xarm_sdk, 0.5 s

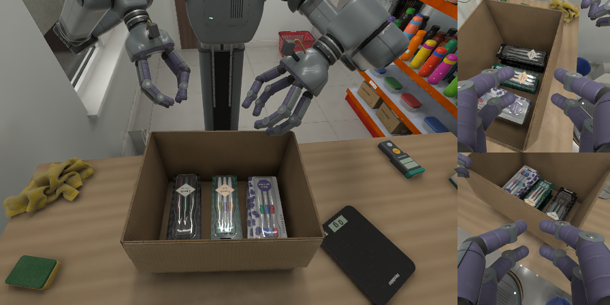R 549 -180 291, 57 34 -75, 52 -86 0, 17, tips 22 -18 176, 22 18 176, -22 18 176, -22 -18 176. L 646 28 300, 18 -68 -71, -98 -20 -6, 57, tips 22 38 176, 22 -38 176, -22 -38 175, -22 38 176. Camera 1046 -97 657, -63 8 -77, 11 99 2
right.set_servo_cartesian([548.5, -180.2, 291.0, 179.8, -41.7, 31.2])
right.set_gripper_position(94)
right.move_thumb(21.8, -18.3, 176.2)
right.move_index(22.1, 17.6, 176.1)
right.move_middle(-22.1, 17.5, 175.6)
right.move_ring(-22.1, -17.6, 175.6)
left.set_servo_cartesian([646.1, 28.0, 299.7, -175.3, -44.5, -81.5])
left.set_gripper_position(323)
left.move_thumb(21.9, 38.4, 175.7)
left.move_index(22.1, -38.3, 176.1)
left.move_middle(-22.1, -38.4, 175.5)
left.move_ring(-22.1, 38.3, 176.0)

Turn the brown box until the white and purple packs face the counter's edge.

right.set_servo_cartesian([560.5, -192.5, 210.4, 179.8, -41.6, 31.2])
right.set_gripper_position(92)
right.move_thumb(21.8, -18.4, 176.2)
right.move_index(22.1, 17.5, 176.1)
right.move_middle(-22.1, 17.3, 175.4)
right.move_ring(-22.1, -17.3, 175.4)
left.set_servo_cartesian([636.5, 20.2, 233.9, -176.3, -44.0, -78.3])
left.set_gripper_position(224)
left.move_thumb(22.0, 30.4, 175.7)
left.move_index(22.1, -28.6, 176.1)
left.move_middle(-22.1, -30.6, 175.5)
left.move_ring(-22.1, 28.6, 176.0)
